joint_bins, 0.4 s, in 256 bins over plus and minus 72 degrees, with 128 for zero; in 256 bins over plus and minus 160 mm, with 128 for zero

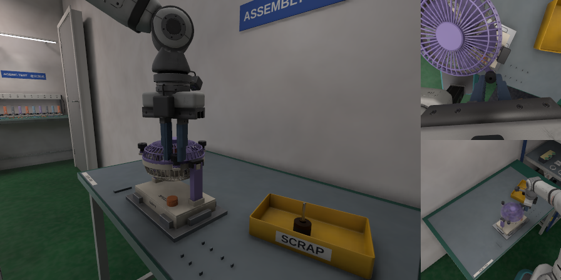R joints 43 13 107 0 60 -56, 397 -319 167, -1 0 -100, 22 -98 0, 19. Torso joints 372. Base. Camera 98 -593 275, 83 53 -19, 54 -84 1

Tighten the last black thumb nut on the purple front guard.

128 128 128 129 128 152 23 128 128 128 128
